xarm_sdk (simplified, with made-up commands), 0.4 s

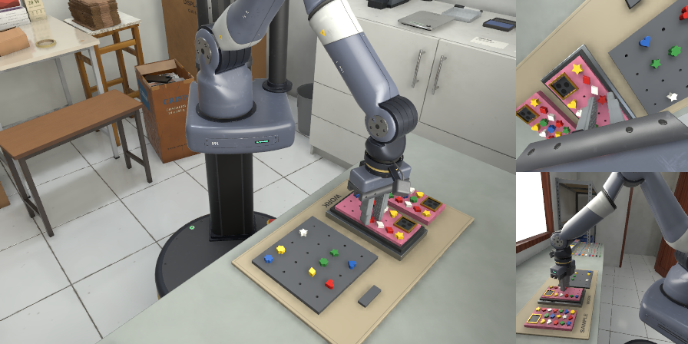R 471 287 871, 0 0 -100, 36 -93 0, 21. Base. Camera 1116 5 1470, -80 6 -59, 8 100 -1
arm.set_servo_cartesian([470.6, 287.0, 871.1, 179.9, 0.0, 21.0])
arm.set_gripper_position(164)
base.move(0.0, 0.0, 0.0)

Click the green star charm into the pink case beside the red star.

arm.set_servo_cartesian([471.9, 285.0, 885.3, 180.2, 0.0, 21.0])
arm.set_gripper_position(232)
